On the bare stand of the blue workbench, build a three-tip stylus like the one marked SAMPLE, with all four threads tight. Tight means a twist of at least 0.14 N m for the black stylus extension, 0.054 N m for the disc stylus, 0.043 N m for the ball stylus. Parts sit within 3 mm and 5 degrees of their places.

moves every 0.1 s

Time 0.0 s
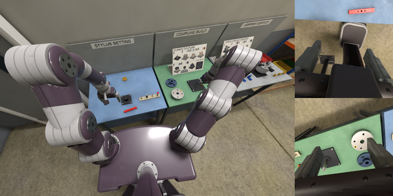C560 R606656363500600500401500489094e576557316 L439653329500600500599500511094e444539289

R499499499 L499499499
B503501501
B509504502
B518508503
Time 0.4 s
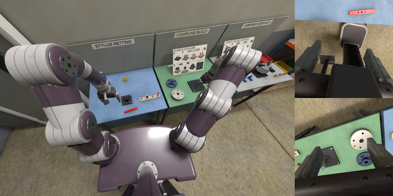C560 R605656364500600501401500489094e576557317 L439653330500600500599500511094e444539290

B528512505
B536515507
B543519509
B549521510
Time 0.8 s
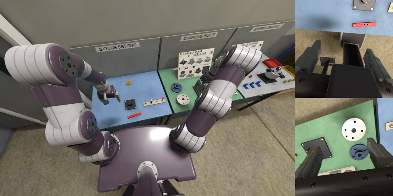C560 R605656364500600501401500489094e577557314 L439653329500600500599500511094e445539287

B555523511
B557525512
B560526512
B560526512
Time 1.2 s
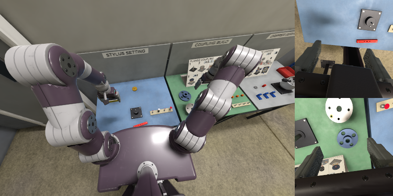C560 R605656364500600500401500489094e578557313 L439653329500600500599500511094e446539286

B559526512
B557525511
B553523511
B548521510
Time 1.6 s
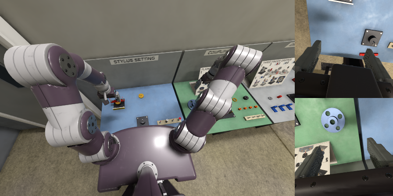C560 R606656363500600500401500489094e578557312 L439653328501600499599500511094e446539285

B542518508
B535514507
B525510505
B516507503
